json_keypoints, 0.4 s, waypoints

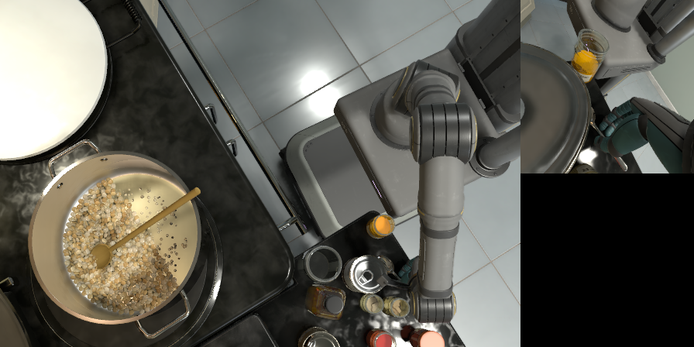R 226 305 15, 34 10 -93, -84 -42 -35, 10, tips 13 28 104, 18 51 105, 3 51 105. Camera 493 174 1209, -8 -17 -98, -90 44 0
{"arm": {"points": [185.0, 292.3, 127.0, 238.4, 311.2, 20.2, 213.3, 298.5, 9.6], "thumb": [12.8, 28.2, 103.7], "index": [17.7, 50.5, 104.7], "middle": [3.5, 51.0, 104.7]}}

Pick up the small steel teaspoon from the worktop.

{"arm": {"points": [184.9, 292.4, 127.1, 236.3, 310.1, 19.4, 215.4, 299.6, 10.6], "thumb": [12.8, 31.9, 104.8], "index": [17.7, 46.5, 105.7], "middle": [3.8, 46.7, 106.0]}}
